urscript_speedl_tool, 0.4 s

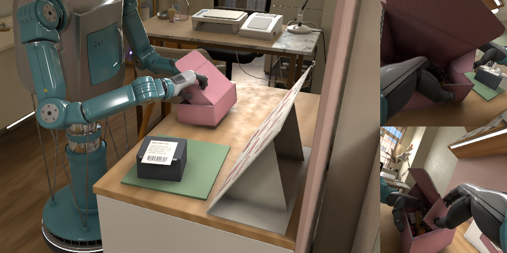R 20 540 1273, 40 69 61, 74 -63 23, 39, tips 13 21 124, 20 77 126, 4 73 125. L 15 614 1339, -29 41 -86, -88 23 41, 42, tips 16 -17 125, 21 -75 126, 4 -74 125. Base. Camera 1486, 0 47 88, 100 -1 0

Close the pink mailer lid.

speedl(in_tool([0.008, -0.013, 0.000, 0.17, 0.02, 0.20]), a=5) # right
rq_move(122) # right
set_thumb([0.000, -0.019, 0.000]) # right
set_index([0.001, 0.018, 0.000]) # right
set_middle([-0.001, 0.021, 0.001]) # right
speedl(in_tool([0.000, 0.000, 0.000, 0.00, 0.00, 0.00]), a=5) # left
rq_move(183) # left
set_thumb([0.000, -0.006, -0.001]) # left
set_index([0.000, 0.000, 0.000]) # left
set_middle([0.001, -0.002, 0.002]) # left
set_base([0.000, 0.000, 0.000])
